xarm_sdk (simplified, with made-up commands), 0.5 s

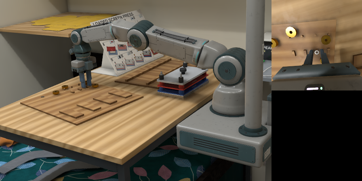R 781 4 865, 0 0 -100, -14 -99 0, 25. Base. Camera -539 1342 1461, 58 -75 -33, -80 -59 -7
arm.set_servo_cartesian([780.7, 4.1, 865.4, 179.7, 0.1, -7.8])
arm.set_gripper_position(191)
base.move(0.0, 0.0, 0.0)

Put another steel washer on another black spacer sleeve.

arm.set_servo_cartesian([774.5, -0.3, 879.0, 179.7, 0.0, -8.2])
arm.set_gripper_position(0)
base.move(-0.2, 0.0, 0.0)
